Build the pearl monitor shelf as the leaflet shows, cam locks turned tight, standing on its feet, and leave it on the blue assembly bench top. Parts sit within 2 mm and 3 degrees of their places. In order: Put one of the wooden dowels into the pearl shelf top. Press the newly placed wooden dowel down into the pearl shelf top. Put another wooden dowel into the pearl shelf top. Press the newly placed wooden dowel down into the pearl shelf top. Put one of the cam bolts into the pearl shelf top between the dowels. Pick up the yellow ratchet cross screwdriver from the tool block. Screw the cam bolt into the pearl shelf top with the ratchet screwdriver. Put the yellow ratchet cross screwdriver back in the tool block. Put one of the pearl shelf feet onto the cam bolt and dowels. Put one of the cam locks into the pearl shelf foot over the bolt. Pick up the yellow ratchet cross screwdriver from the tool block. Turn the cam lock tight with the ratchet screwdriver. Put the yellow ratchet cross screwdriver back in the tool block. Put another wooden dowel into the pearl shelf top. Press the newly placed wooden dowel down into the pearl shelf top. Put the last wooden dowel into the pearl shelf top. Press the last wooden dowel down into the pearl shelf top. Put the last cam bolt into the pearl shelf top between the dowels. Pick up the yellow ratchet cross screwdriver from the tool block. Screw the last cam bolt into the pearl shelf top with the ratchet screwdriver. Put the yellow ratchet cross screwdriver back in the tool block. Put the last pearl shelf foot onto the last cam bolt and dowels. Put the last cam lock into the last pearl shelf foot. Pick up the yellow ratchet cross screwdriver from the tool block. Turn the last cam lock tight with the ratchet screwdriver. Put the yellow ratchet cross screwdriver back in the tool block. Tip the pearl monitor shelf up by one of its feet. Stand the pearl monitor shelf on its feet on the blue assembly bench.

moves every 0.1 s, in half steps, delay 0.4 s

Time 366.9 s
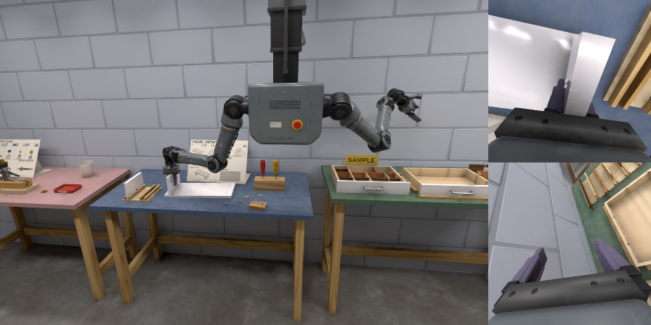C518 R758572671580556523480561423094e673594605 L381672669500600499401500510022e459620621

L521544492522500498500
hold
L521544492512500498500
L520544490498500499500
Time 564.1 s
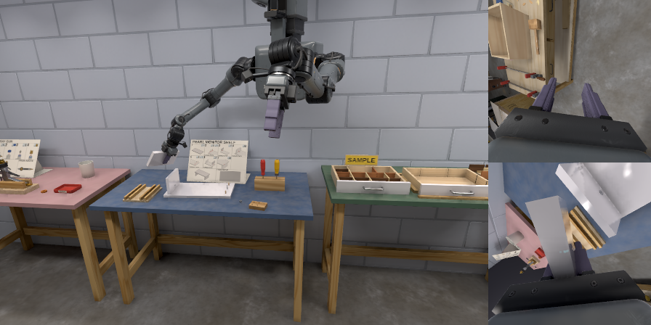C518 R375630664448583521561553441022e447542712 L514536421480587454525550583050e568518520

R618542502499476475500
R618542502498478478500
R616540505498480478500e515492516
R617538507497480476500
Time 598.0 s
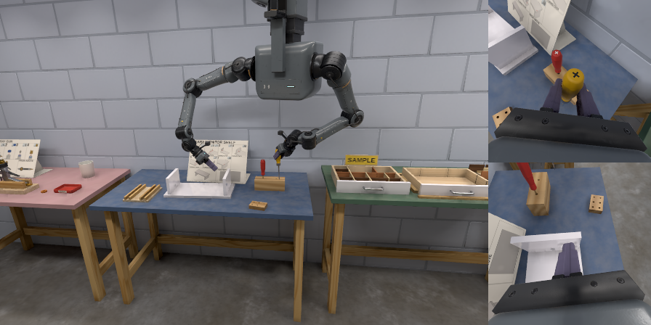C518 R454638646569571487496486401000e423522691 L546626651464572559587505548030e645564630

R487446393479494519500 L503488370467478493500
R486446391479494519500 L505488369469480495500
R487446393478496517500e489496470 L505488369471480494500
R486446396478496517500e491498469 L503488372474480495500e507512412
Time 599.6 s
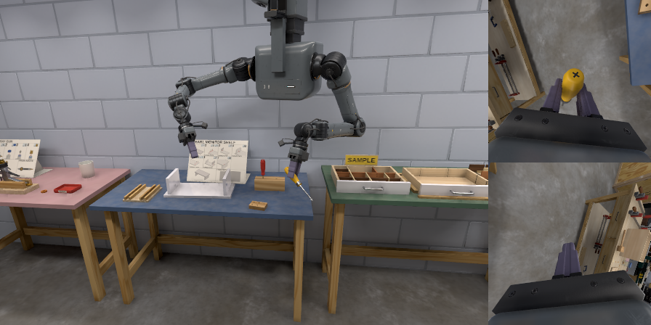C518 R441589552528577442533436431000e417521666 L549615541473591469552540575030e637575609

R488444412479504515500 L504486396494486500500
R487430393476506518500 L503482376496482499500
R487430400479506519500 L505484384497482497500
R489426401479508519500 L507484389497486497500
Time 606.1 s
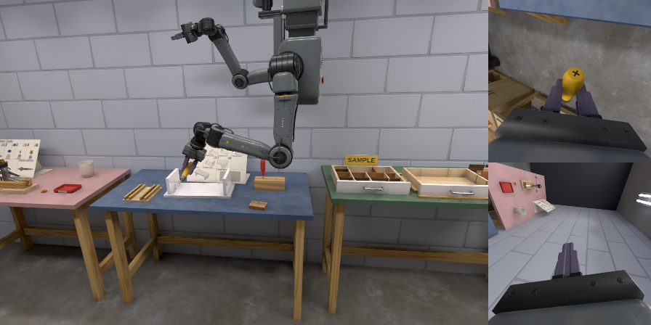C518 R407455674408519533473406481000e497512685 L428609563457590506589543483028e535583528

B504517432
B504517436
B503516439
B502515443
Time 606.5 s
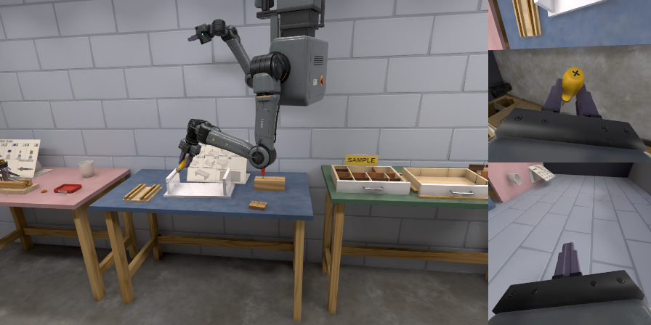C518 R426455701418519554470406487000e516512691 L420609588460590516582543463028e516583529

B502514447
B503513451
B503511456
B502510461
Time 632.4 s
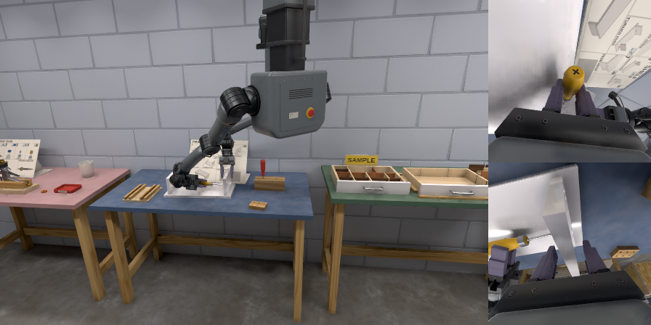C518 R468659662495591458599500488050e531560663 L433669668563539567514409539026e453587601

R509442531502502501500 L476438488496504543500
R515438531509508503500 L467450487495506554500
R526448530519514507500 L469458488495508547500
R536458529524518510500 L471466488496508541500
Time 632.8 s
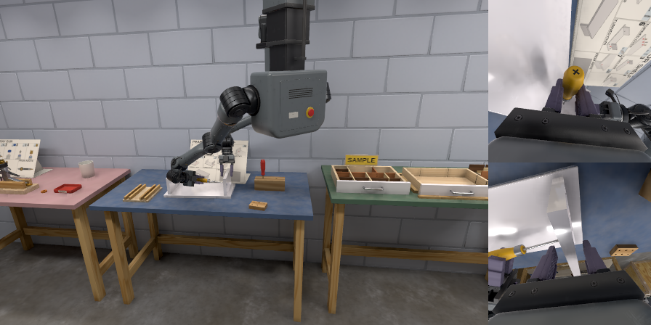C518 R468656663495591458599500489050e532559664 L429661665561542567518410541026e456586603

R538460528524522512500 L471468486496506541500
R545454530527528519500e619512554 L459462481493508546500
R555444538531532526500e637516547 L449454476491514553500
R563438542531536533500e648512535 L441450470488518558500
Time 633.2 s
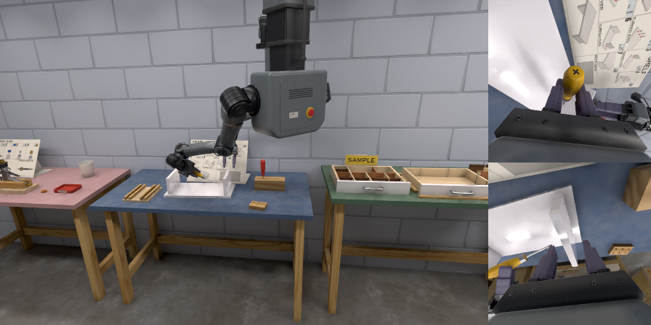C518 R473644670489594468598505481050e546553680 L422650662544564563550424542026e472591605

R563432544527536540500e656512520 L431446466487520560500
R565430543523536548500e668510504 L425444464484524559500
R565428541516534554500 L421444461484526557500
R563428537509528558500 L418450458481530556500
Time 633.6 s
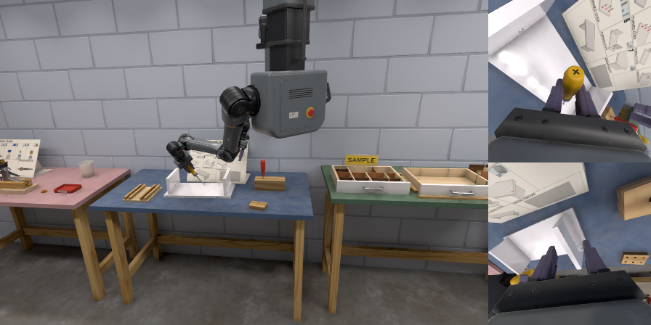C518 R484632678469595495589527463050e572554692 L413641658521581555578452540026e477597600

R561430536505524559500 L414456457479534554500
R558430535502520562500 L412464455478536551500
R556430533499514565500 L412472455477538549500
R553436532497510559500 L423488460477540540500
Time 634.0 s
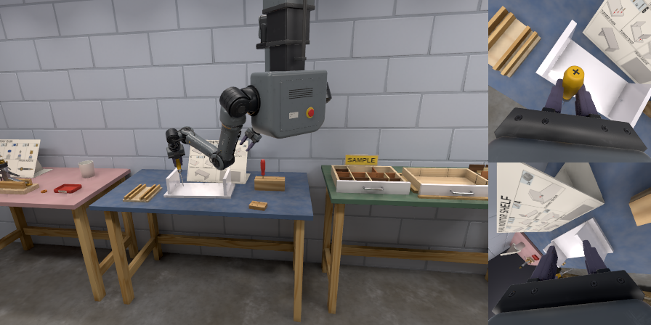C518 R498616688439576521559562449050e609556693 L395629650491590544596496526026e470603588

R546446528497506553500 L436498469478538532500
R533460519497502540500 L452504479484530524500
R522474512498500528500 L470506484490520516500
R512488507501500516500 L487504491496510507500
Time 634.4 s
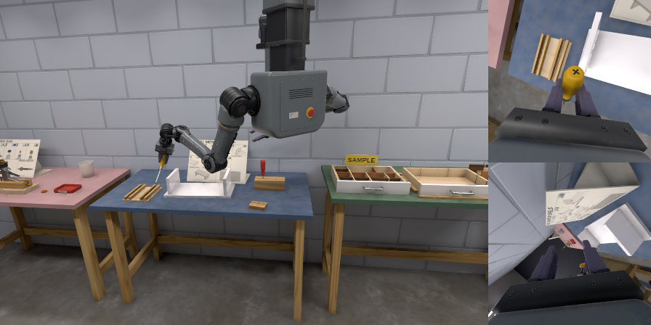C518 R511600695415543532519580443050e642553679 L376622640468589534593535495026e461604579

L495502497499504502500
R498500501501500502500
R498500501
hold
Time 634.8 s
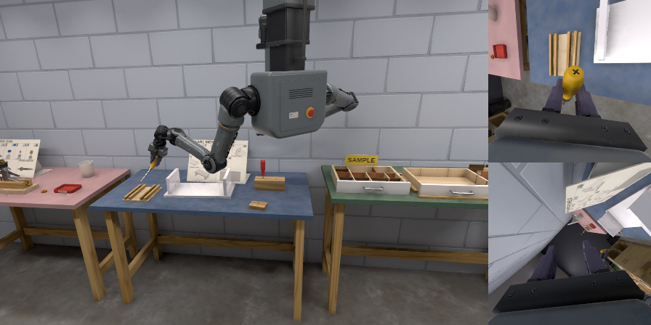C518 R518592699408520533496581441050e652550672 L367623635461587531584547472026e460604579

hold
hold
R499502498 L502500499
hold
L502500499
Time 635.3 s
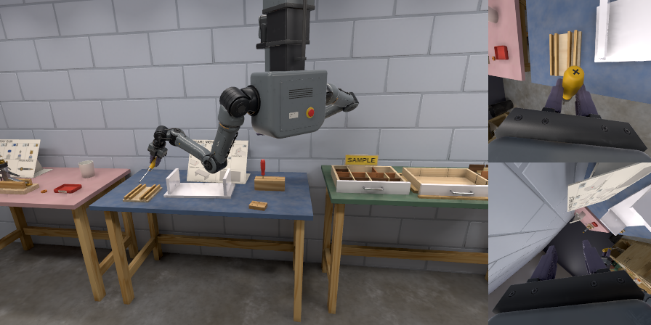C518 R518592699408518533495581441050e652550672 L367623635461587532583548471026e461604579

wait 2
B498501499
B491504494
B480509486
B467514478
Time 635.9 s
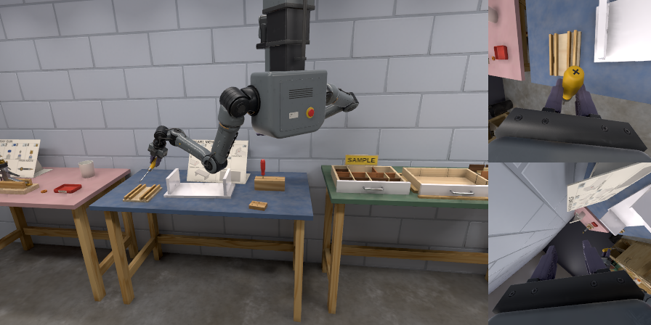C518 R518592699408518533495581441050e652550672 L367623635461587532583548472026e461605579

B457519472
B450523467
B447525464
B447525463
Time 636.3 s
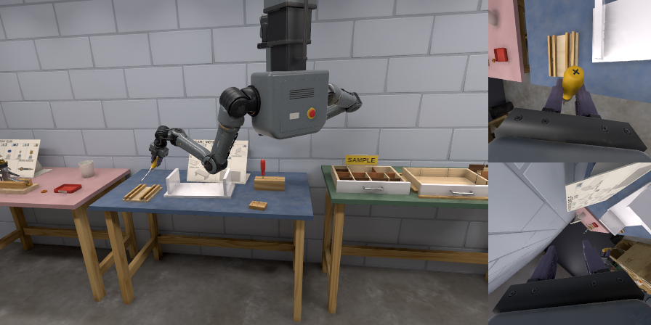C518 R523592694409518536493581442050e655550665 L370623635462587533582548469026e461605576

B450523466
B456520470
B465516476
B476511484
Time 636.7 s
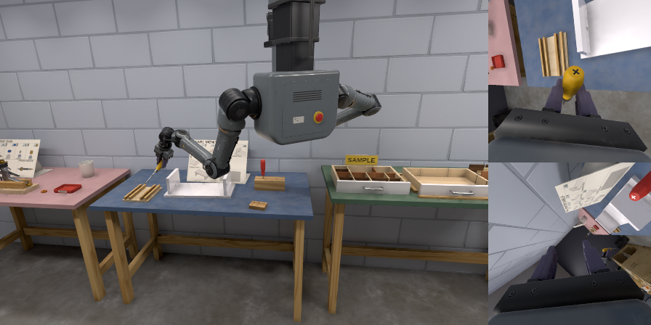C518 R538592671413518545487581442050e666550631 L380623628466587536579548461026e465605561

B488505492
B497501493
B499499484
B497500470
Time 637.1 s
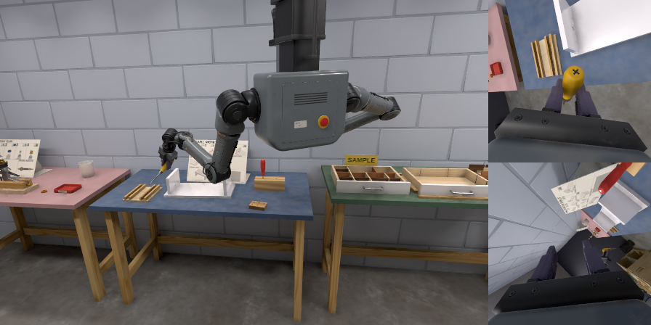C518 R549593651417518553482581444050e673550598 L388624621469587539575548454026e467605547

B494500455
B492501444
B491501436
B491501431
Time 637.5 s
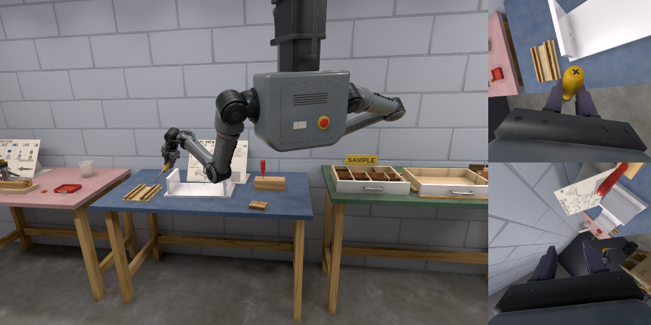C518 R554592649419518556480581445050e676550590 L392623627471586541573548451026e467605547

B491501429
B491501430
B491501435
B492500443
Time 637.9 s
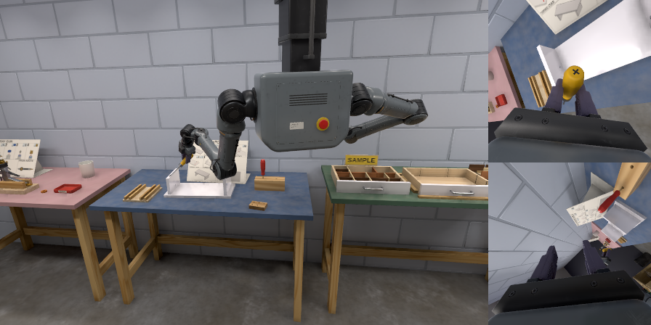C518 R578592643431518570470581449050e686550565 L414623649478587545563548439026e473605557

B494500454
B496500466
B498500480
hold
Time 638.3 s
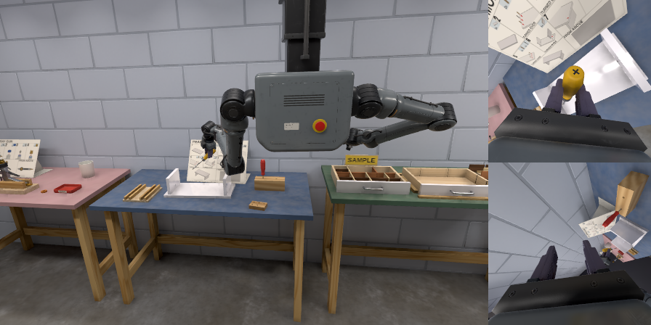C518 R603592630446518582460581456050e693550531 L445623670488587548549548427026e484605568

hold
hold
hold
hold
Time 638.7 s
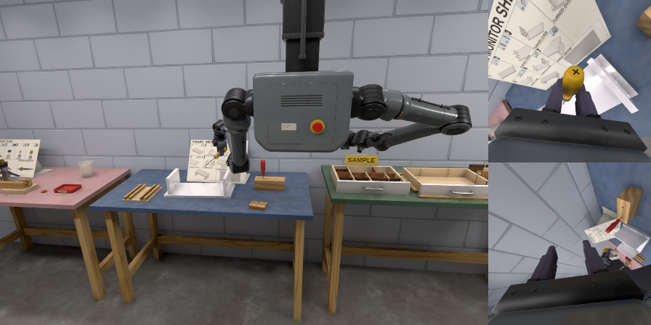C518 R614592623454518587457581460050e694550513 L459623678493587549542548423026e490605573

L504498499499510504500
L510496499497522509500
L520494496495534512500
L526494496494546516500
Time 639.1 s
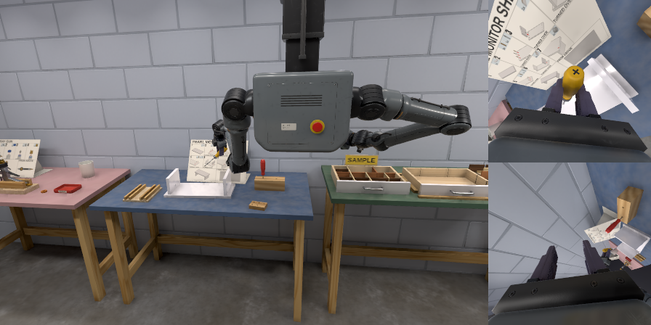C518 R613592623454518587457581460050e694550513 L459623677493587550543548423026e490605573

L532494497494556521500
L538492495493562525500
L540490494495564526500
L542492494497564526500
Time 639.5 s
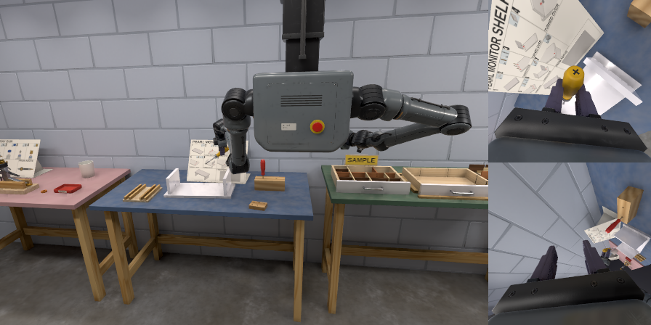C518 R613592623454518587457581460050e694550513 L462622677496587548522548415026e490605572

L546494494499566525500
L546494494500564527500
L548496494502564527500
L548496494502564527500
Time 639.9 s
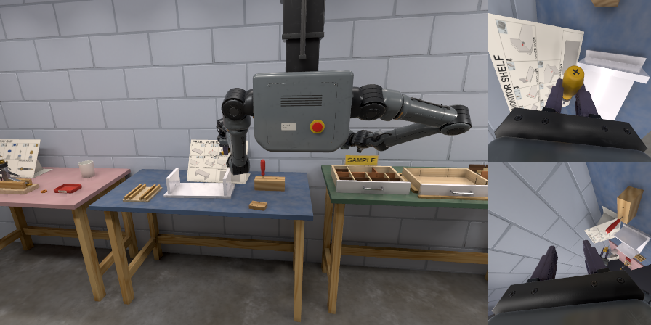C518 R613592623454518587457581460050e694550513 L470621676501589545472544415026e490606571

L550496493502562529500
L553496495505562530500
L553498495505562530500
L553500495505562532500
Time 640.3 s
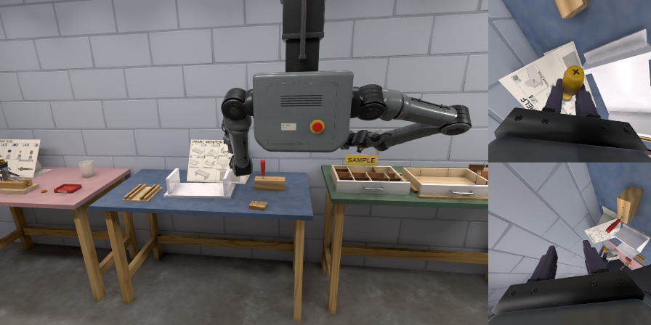C518 R613592623454518587457581460050e694550513 L481620674505589544426533441026e494607569

L553500495507560531500
L552500493508560533500
L552502493506560536500
L553504495506558536500
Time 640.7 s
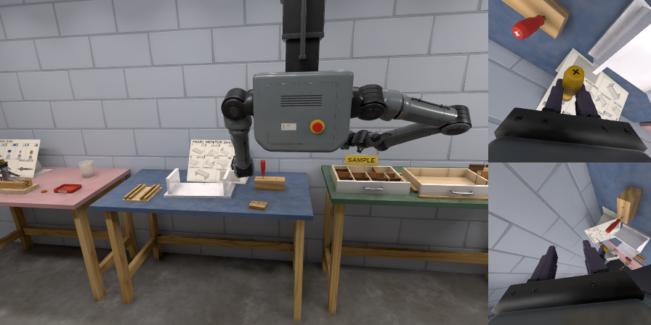C518 R613592623454518587457581460050e694550513 L493619673505589545402513485026e496608566

L551504497506558536500
L551504495507558538500
L551504495508556539500
L550506493506554540500
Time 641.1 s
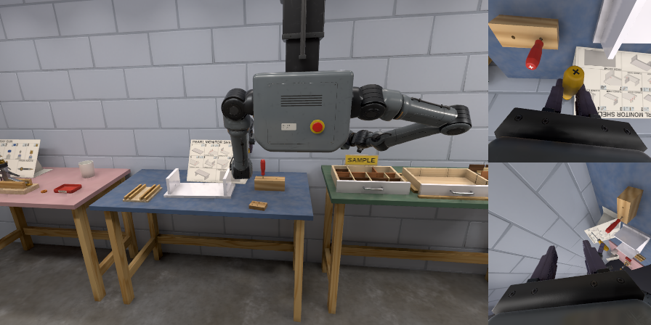C518 R613592623454518587457581460050e694550513 L504620671503588548406486531026e493609564

L549508496504554543500
L548506498504554543500
L545506497505552544500
L544508495505552544500
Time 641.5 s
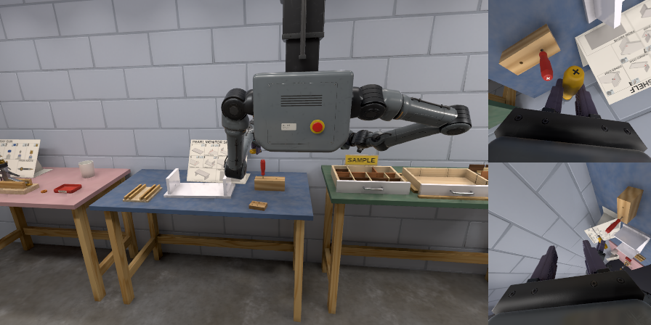C518 R613592623454518587457581460050e694550513 L516621670498585552436459565026e486608565

L543510496504550547500
L543510498502548549500
L539508499502546549500
L535508498501544552500
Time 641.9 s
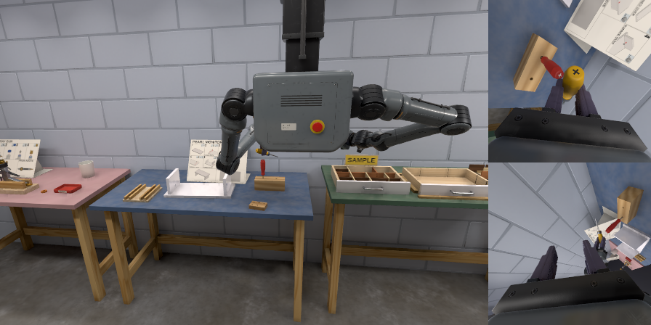C518 R613592623454518587457581460050e694550513 L526622669492581558484442580026e477604572

L534510496500544554500
L533510498500542554500
L531508499498540555500
L529508498496536557500
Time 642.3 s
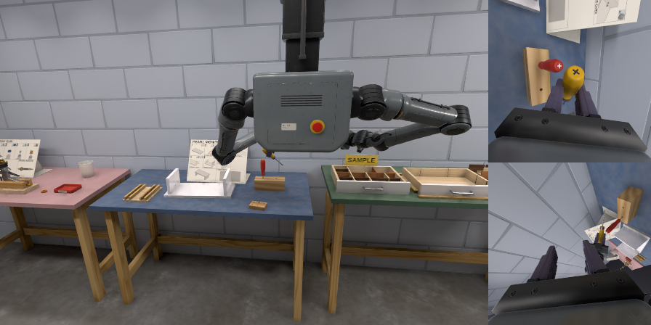C518 R613592623454518587457581460050e694550513 L535625668484575564536444575026e472595583

L524508497497532553500
L520506498497526545500
L515504500497520532500
L510502499500512521500
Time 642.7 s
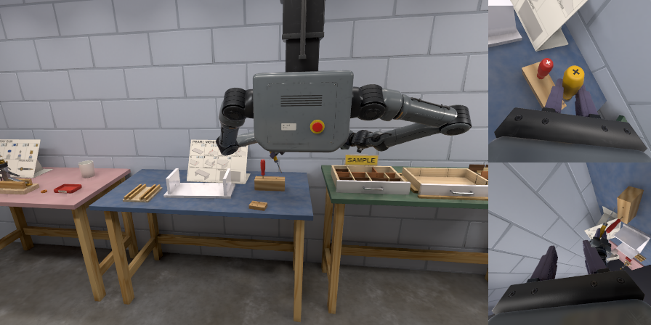C518 R613592623454518587457581460050e694550513 L542627668474566570577470557026e476586594

L504500499499506511500
hold
hold
hold
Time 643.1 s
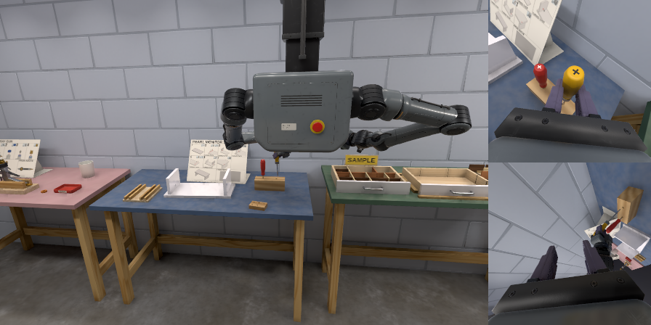C518 R613592623454518587457581460050e694550513 L546628668468558575591497541026e484582599

L500508500504500499500
L500518500506500500500
L498520501
L500518500
L500516500
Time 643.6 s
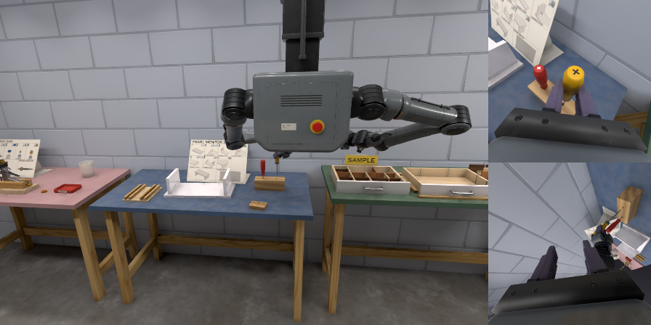C518 R613592623454518587457581460050e694550513 L547628667468558575592500540026e485582599

L500516500
L500518500
L502518499
hold
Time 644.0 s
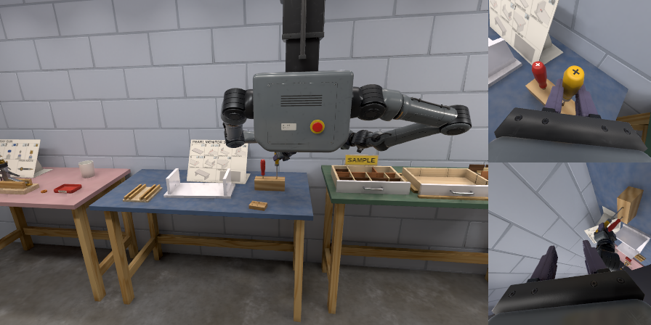C518 R613592623454518587457581460050e694550513 L546632667468556576592499540026e485579601

hold
hold
L502516501
L502532501501502498500
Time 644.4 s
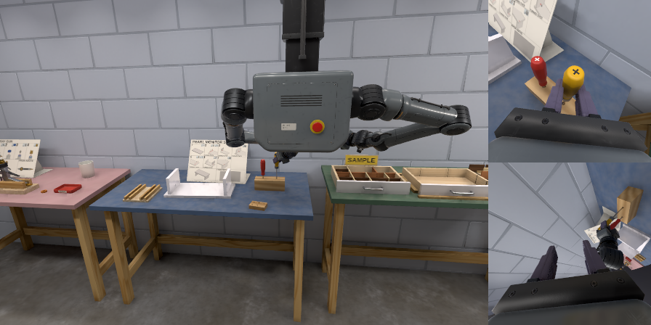C518 R613592623454518587457581460050e694550513 L546636667467556576592499540026e486579601

L504540499
L504542499
L504536501499502498500
L502526501
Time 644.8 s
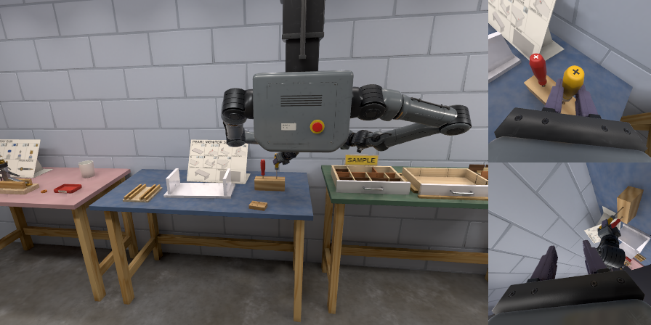C518 R613592623454518587457581460050e694550513 L546639667467556576592499540026e487579601

hold
hold
L502502499
hold
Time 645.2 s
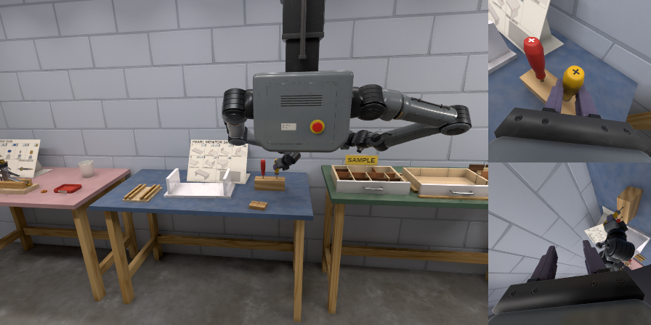C518 R613592623454518587457581460050e694550513 L546647667468556577592499539026e489577602

L502500499500500500500
hold
hold
hold
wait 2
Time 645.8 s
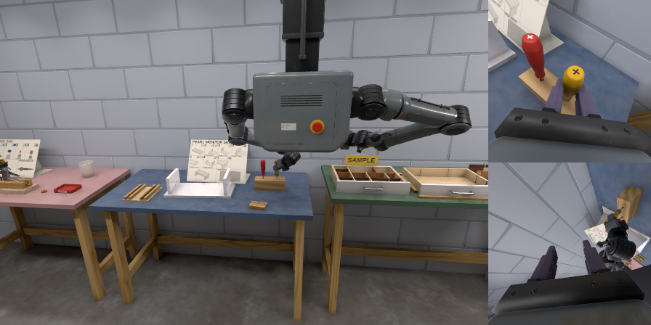C518 R613592623454518587457581460050e694550513 L546648668468556577592499539026e490577602

hold
hold
L500500500500500500524
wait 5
L500500500
L505494490499500498500
L512484471
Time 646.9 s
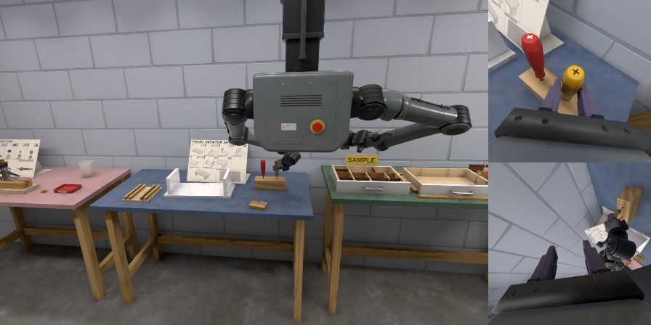C518 R613592623454518587457581460050e694550513 L547648668468556577592499539040e490577602

L521472452501500498500
L527460438501498496500
L520456448499492482500
L505462474499484463500
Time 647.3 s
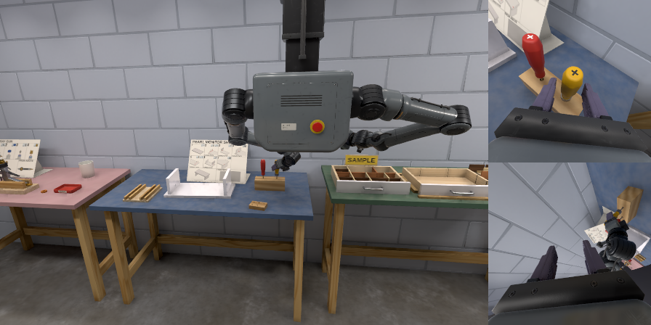C518 R613592623454518587457581460050e694550513 L547647667468556577592499539050e490578602

L486468496499478448500
L475470507497472440500
L464472513494468437500
L453474516490466438500
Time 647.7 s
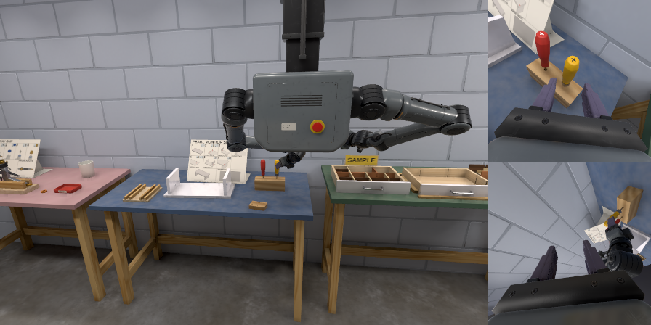C518 R614592623454518587457581460050e694550513 L552639655471559576591492541050e486585597

L441476520489464443500
L432478524488462447500
L425480529487460450500
L415486532484456453500
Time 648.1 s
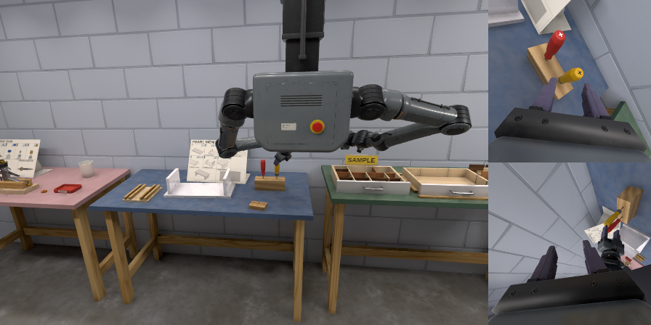C518 R613592623454518587457581460050e694550513 L547632656484571569569458559050e473591589

L406490534482452455500
L400498534479450458500
L395504533476448463500
L396510535475444466500
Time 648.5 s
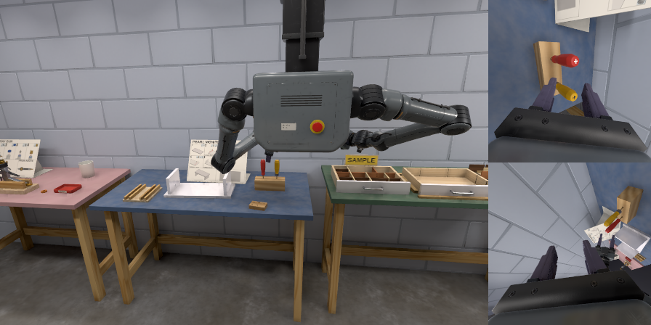C518 R613592623454518587457581460050e694550513 L533627661498581558528444578050e473604570

L398514535474442470500
L402518534472440475500
L405522533471440479500
L411526531471438486500
